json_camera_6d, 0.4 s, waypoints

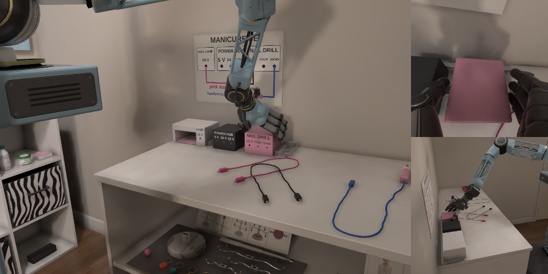R 231 -21 1299, 45 52 72, 83 5 -55, 131, tips 0 -78 176, 30 75 179, 0 76 178, -30 76 178. Base. Camera 420, -4 -96 -27
{"arm": {"position": [0.231, -0.021, 1.299], "rotation": [0.324, -0.850, 0.415, 0.833, 0.049, -0.551], "gripper": 0.131, "thumb": [0.000, -0.078, 0.176], "index": [0.030, 0.075, 0.179], "middle": [0.000, 0.076, 0.178], "ring": [-0.030, 0.076, 0.178]}, "base": [0.000, 0.000, 0.000]}

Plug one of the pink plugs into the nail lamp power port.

{"arm": {"position": [0.218, -0.090, 1.261], "rotation": [0.324, -0.850, 0.415, 0.833, 0.049, -0.551], "gripper": 0.130, "thumb": [0.000, -0.077, 0.176], "index": [0.030, 0.075, 0.178], "middle": [0.000, 0.075, 0.178], "ring": [-0.030, 0.076, 0.178]}, "base": [0.000, 0.000, 0.000]}
